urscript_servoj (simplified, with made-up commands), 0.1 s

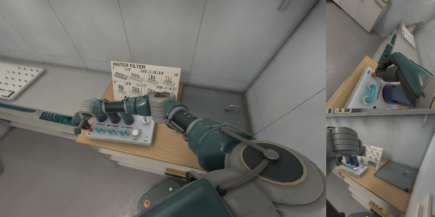R joints 59 2 -82 60 55 -42 5, 584 199 96, 2 1 -100, 57 82 2, 0, tips 15 42 125, 24 51 125, 7 51 125, -10 41 62, -21 40 56. Torso joints 829. Base. Head -27 56. Camera 116 -34 738, 50 -25 -83, -45 -89 0
servoj([1.0269, 0.0264, -1.4330, 1.0412, 0.9669, -0.7381, 0.0930])
rq_move(255)
set_thumb([0.015, 0.042, 0.125])
set_index([0.024, 0.051, 0.125])
set_middle([0.007, 0.051, 0.125])
set_ring([-0.010, 0.041, 0.062])
set_little([-0.021, 0.040, 0.056])
set_torso([0.829])
set_base([0.000, 0.000, 0.0000])
set_head([-0.4690, 0.9726])

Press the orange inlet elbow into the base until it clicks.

servoj([1.0294, 0.0279, -1.4312, 1.0460, 0.9664, -0.7403, 0.0945])
rq_move(254)
set_thumb([0.016, 0.051, 0.122])
set_index([0.023, 0.049, 0.124])
set_middle([0.006, 0.049, 0.124])
set_base([0.000, 0.000, -0.0003])
set_head([-0.4678, 0.9723])
